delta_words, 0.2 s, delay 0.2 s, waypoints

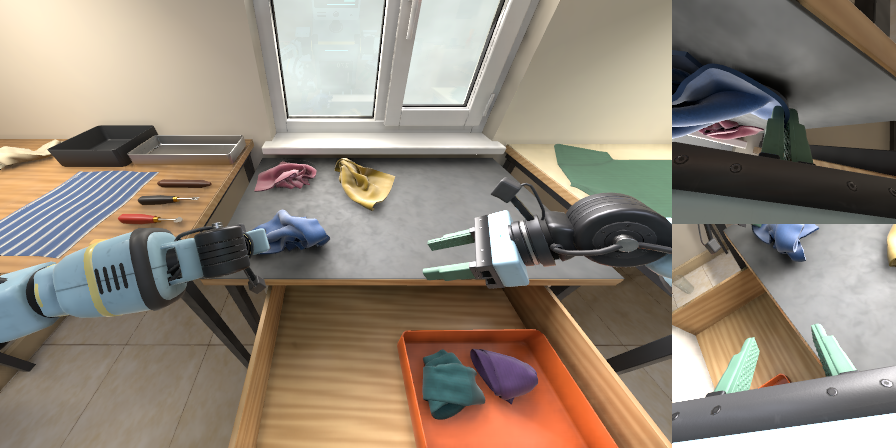R 174 316 250, -70 65 30, 39 0 92, 60. L -216 418 376, -18 69 70, -95 7 -31, 3. Base. Head 0 43. Camera 610, 0 68 73, 100 0 0

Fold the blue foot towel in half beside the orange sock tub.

R right 0 tipright 1 L right 1 up 4 tipaway 0 close 3 B500500500
